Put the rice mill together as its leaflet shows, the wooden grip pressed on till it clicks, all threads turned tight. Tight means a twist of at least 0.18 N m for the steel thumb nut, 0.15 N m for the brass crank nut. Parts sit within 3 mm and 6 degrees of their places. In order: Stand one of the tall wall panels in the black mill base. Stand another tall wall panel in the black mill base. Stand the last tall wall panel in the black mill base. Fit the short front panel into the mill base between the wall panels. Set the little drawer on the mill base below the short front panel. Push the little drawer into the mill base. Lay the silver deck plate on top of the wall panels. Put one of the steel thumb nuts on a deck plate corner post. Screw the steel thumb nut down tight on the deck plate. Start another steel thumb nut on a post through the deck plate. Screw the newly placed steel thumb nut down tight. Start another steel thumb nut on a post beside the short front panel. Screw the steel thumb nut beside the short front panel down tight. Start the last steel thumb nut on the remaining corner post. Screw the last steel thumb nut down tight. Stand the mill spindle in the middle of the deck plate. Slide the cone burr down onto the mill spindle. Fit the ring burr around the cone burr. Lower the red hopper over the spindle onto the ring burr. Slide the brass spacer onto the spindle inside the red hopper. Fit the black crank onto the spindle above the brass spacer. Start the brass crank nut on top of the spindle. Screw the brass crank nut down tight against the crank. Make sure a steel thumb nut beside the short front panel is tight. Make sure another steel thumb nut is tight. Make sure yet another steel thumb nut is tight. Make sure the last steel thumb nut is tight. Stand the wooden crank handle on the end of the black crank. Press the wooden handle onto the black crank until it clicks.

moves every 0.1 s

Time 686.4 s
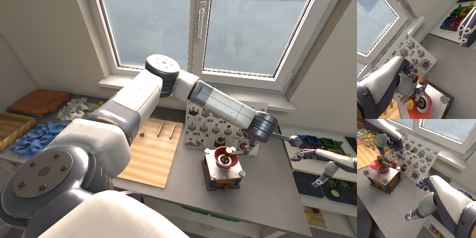C544 R618633317457590493484500599088t515496625i521598625m504598625r487599622l472599605e612598223 L575628344500600500452500412029t515484625i515422625m506457574r490460567l478461560e488555350

hold
hold
L499499499e501496500
L500500500
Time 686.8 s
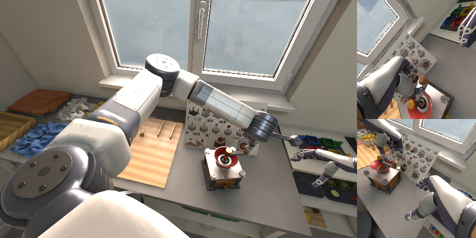C544 R618633317457590493484500599088t515496625i521598625m504598625r487599622l472599605e612598224 L575627344500600500452500412029t515484624i515423625m506457574r490460567l478461560e488554351

L500505500
L500511500
L500515500
L500514500
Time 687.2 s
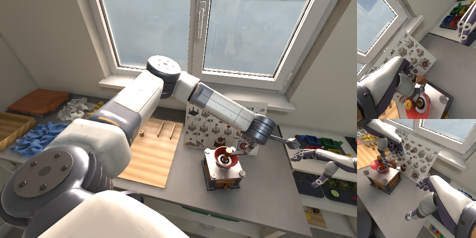C544 R618633317457590493484500599088t515496625i521598625m504598625r487599622l472599605e612598224 L575631344500600500452500412029t515484624i515423625m506457574r490460567l478461560e489556351

L500509500
L500504500
hold
hold
hold
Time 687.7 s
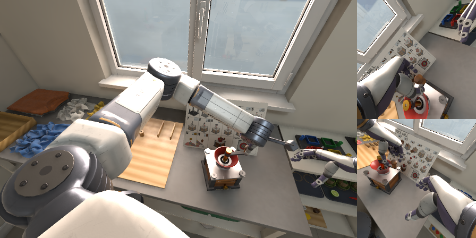C544 R618633317457590493484500599088t515496625i521598625m504598625r487599622l472599605e612598224 L575633344500600500452500412029t515484624i515423625m506457574r490460567l478461560e489557350

Lt500489500i500512500
hold
Lt500489500i501512500
Lt500496500i500506500
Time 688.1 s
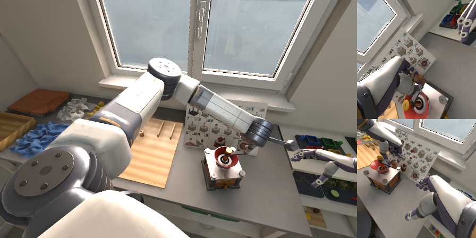C544 R618633317457590493484500599088t515496625i521598625m504598625r487599622l472599605e612598224 L575633344500600500452500412015t515475625i515433626m507457574r490460567l478461560e489557350

Lt500498499i500503499r500500499
Lt501494498i501507498m500500498r500500498l500500498
Lt501489497i502511497m500500497r500500497l501500497
Lm500500497r500500497
Lt501488497i502512497m500500497r500500497l501499497
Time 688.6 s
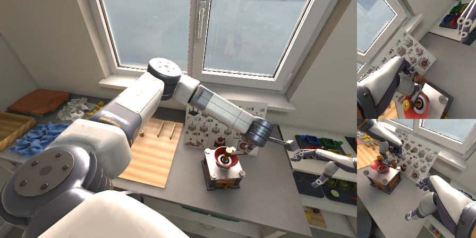C544 R618633317457590493484500599088t515496625i521598625m504598625r487599622l472599605e612598224 L575633344500600500452500412014t515474624i516435625m507456571r490460563l479461557e489557350

Lm500500497r500500497
Li501511497m500500497r500500497l500500498
Lm500500497r500500497l500500498
hold
Lm500500497r500499497l500499498
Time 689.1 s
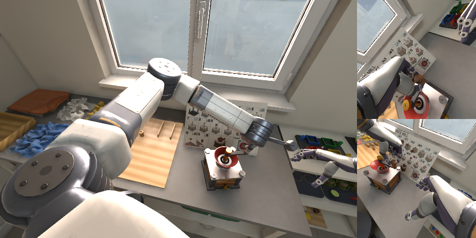C544 R618633317457590493484500599088t515496625i521598625m504598625r487599622l472599605e612598224 L575633344500600500452500412014t515474624i515435625m507456567r490460559l479460554e489557350

L500498500
L500496500m500500497l500499498
L500494500m500499498r500499498
L501494500
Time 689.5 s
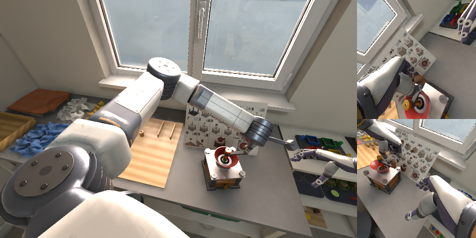C544 R618633317457590493484500599088t515496625i521598625m504598625r487599622l472599605e612598223 L575633344500600500452500412014t515475624i515435625m507456564r490459557l478459552e489557350

hold
L502496500m500499499r499498499l500499499
hold
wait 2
L500499499
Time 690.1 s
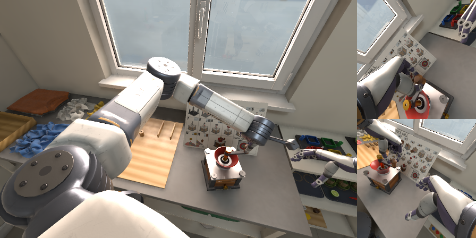C544 R618633317457590493484500599088t515496625i521598625m504598625r487599622l472599605e612598223 L575632344500600500452500412015t515475624i515435625m507455563r490457555l478458551e489557350

L500501498
L500502498
L500502499
L500501499
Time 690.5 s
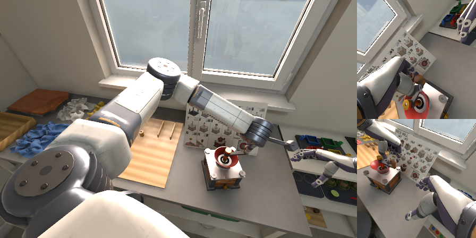C544 R618633317457590493484500599088t515496625i521598625m504598625r487599622l472599605e612598224 L575633343500600500452500412015t515474624i515435625m507455563r490457555l478458551e489557350

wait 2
L500500500
hold
Lt502494499i501506499
L500500500500499500500t499500500i500501500
Lt500502500i500498500
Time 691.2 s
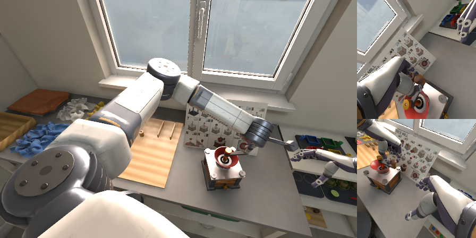C544 R618633317457590493484500599088t515496625i521598625m504598625r487599622l472599605e612598224 L575633343500600500453500412016t514476624i515434626m507455563r490457555l478458551e489557350

L500500500500500500500t500504500i500496500
Lt500510500i500488500m500501503r500501502l500501501
Lt500521500i500477500m500501506r501504504l501503503
L500494500t500521500i500477500r500501505l501503504
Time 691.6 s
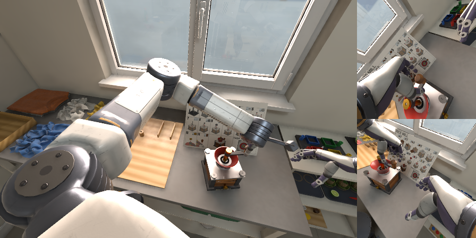C544 R618633317457590493484500599088t515496625i521598625m504598625r487599622l472599605e612598224 L575633343500600500452500412040t514491625i515416626m507456567r490459558l478460553e489557350

L500483500m499500506r500501503l501501506e499487501
L495470500m499500505r500500506l500500505
L485462499m500501505
L471466499r500500504
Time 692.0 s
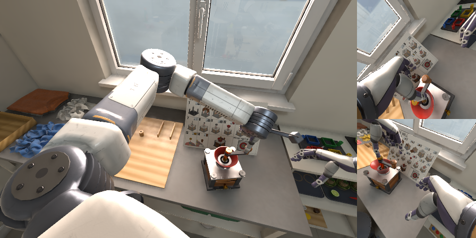C544 R618632317457590493484500599088t515496625i521598625m504598625r487599622l472599605e611598224 L571621343500600500452500412054t514501624i515406626m506456573r490460565l478461558e485551351

L456478500l501500501
L447490500r500500501e451492507
L444494500e449493504
L445495499l500500501e448495501
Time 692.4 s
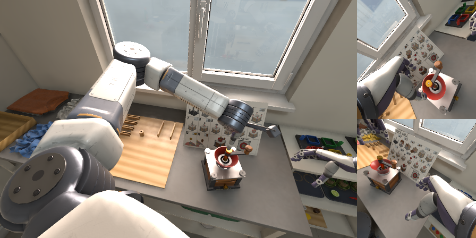C544 R618632317457590493484500599088t515496625i521598625m504598625r487599622l472599605e612598223 L552616343500600500452500412054t514501624i515406626m506457574r490460566l479461559e468547354

L446495499e446499498
L453496499e451500496
L463497499
L477498500
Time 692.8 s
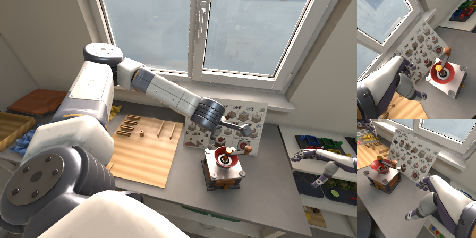C544 R619632317457590493484500599088t515496625i521598625m504598625r487599622l472599605e612598224 L536615343501600500452500412054t514501624i515406626m506457574r490460566l479461560e449547353

L489500500
hold
hold
hold
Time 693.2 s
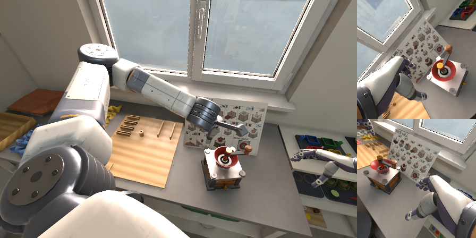C544 R618633317457590493484500599088t515496625i521598625m504598625r487599622l472599605e612598224 L533615343500600500452500412054t514501624i515406626m506457574r490460566l479461560e446548352

hold
hold
hold
hold
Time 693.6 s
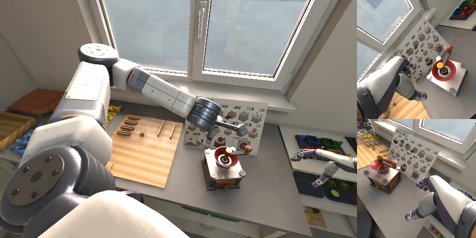C544 R618633317457590493484500599088t515496625i521598625m504598625r487599622l472599605e612598224 L533615343500600500452500412054t514501624i515406626m506457574r490460566l479461560e446548353

hold
hold
hold
hold
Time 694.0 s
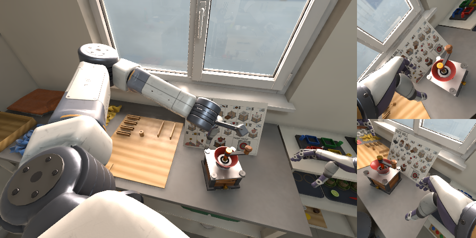C544 R618633317457590493484500599088t515496625i521598625m504598625r487599622l472599605e612598224 L533615343500600500452500412054t514501624i515406626m506457574r490460566l479461560e446548353

hold
hold
hold
hold
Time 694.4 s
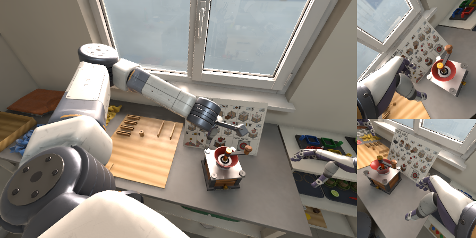C544 R618633317457590493484500599088t515496625i521598625m504598625r487599622l472599605e612598224 L533615343500600500452500412054t514501624i515406626m506457574r490460566l479461560e446548353

done
